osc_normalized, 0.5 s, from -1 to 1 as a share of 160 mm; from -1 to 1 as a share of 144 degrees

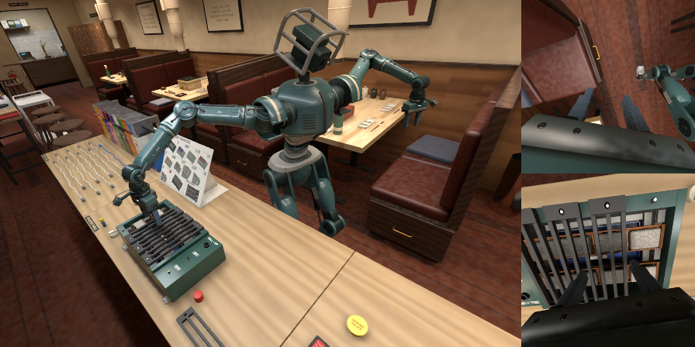R -2 -758 153, 0 0 -100, -93 -36 0, 76. L 222 536 239, -1 1 -100, -26 -97 0, 52. Base. Camera 914 -737 814, -74 40 -54, 52 85 -9

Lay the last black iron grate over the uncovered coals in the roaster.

[0.475, -0.188, 0.096, 0.002, 0.002, 0.339, -0.38, 0.000, 0.000, 0.000, 0.000, 0.000, 0.000, 0.05, 0.000, 0.000, 0.000]
